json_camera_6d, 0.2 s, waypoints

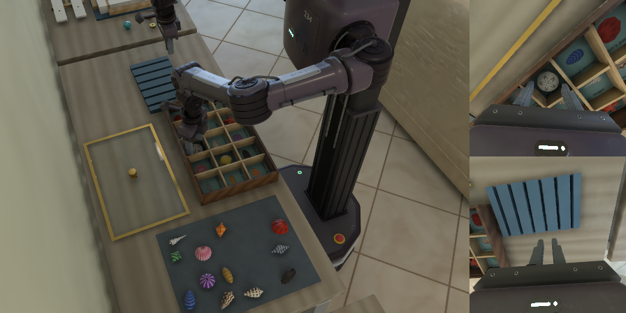R -232 -385 1660, 0 62 78, -37 -73 58, 16. L -130 -42 1499, -1 62 78, 40 -72 57, 56. Base. Camera 1198, 0 -62 -79
{"right": {"position": [-0.232, -0.385, 1.660], "rotation": [-0.930, 0.285, -0.231, -0.367, -0.730, 0.577], "gripper": 0.016}, "left": {"position": [-0.130, -0.042, 1.499], "rotation": [-0.914, -0.320, 0.248, 0.405, -0.715, 0.570], "gripper": 0.056}, "base": [0.000, 0.000, 0.000]}

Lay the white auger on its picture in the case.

{"right": {"position": [-0.232, -0.385, 1.660], "rotation": [-0.930, 0.285, -0.231, -0.367, -0.730, 0.577], "gripper": 0.016}, "left": {"position": [-0.130, -0.056, 1.469], "rotation": [-0.923, -0.304, 0.235, 0.385, -0.722, 0.575], "gripper": 0.056}, "base": [0.000, 0.000, 0.000]}
